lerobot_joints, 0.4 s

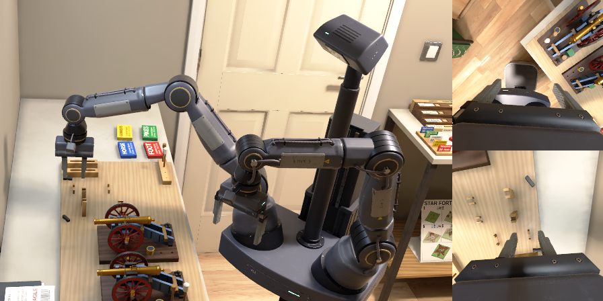R joints 58 27 0 63 -11 73 -98, 311 -674 101, 0 0 -100, 66 -75 0, 43. L joints -49 31 0 78 -13 86 51, 372 -65 251, 0 0 -100, 0 -100 0, 110. Torso joints 476. Base. Camera 1512 482 1208, -76 -41 -50, -54 83 14
{"right_j1.pos": 57.5, "right_j2.pos": 26.9, "right_j3.pos": 0.0, "right_j4.pos": 63.1, "right_j5.pos": -10.9, "right_j6.pos": 73.1, "right_j7.pos": -97.6, "right_grip.pos": 39, "left_j1.pos": -48.8, "left_j2.pos": 30.8, "left_j3.pos": -0.4, "left_j4.pos": 78.1, "left_j5.pos": -12.9, "left_j6.pos": 86.5, "left_j7.pos": 51.0, "left_grip.pos": 100, "t1.pos": 476.0, "forward.pos": 0.0, "left.pos": 0.0, "turn_left.pos": 0.0}

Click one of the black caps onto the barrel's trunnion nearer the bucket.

{"right_j1.pos": 66.0, "right_j2.pos": 36.0, "right_j3.pos": -0.6, "right_j4.pos": 50.4, "right_j5.pos": -7.6, "right_j6.pos": 75.1, "right_j7.pos": -105.2, "right_grip.pos": 39, "left_j1.pos": -48.8, "left_j2.pos": 30.8, "left_j3.pos": -0.4, "left_j4.pos": 78.1, "left_j5.pos": -13.0, "left_j6.pos": 86.5, "left_j7.pos": 50.9, "left_grip.pos": 100, "t1.pos": 476.0, "forward.pos": 0.0, "left.pos": 0.0, "turn_left.pos": 0.0}
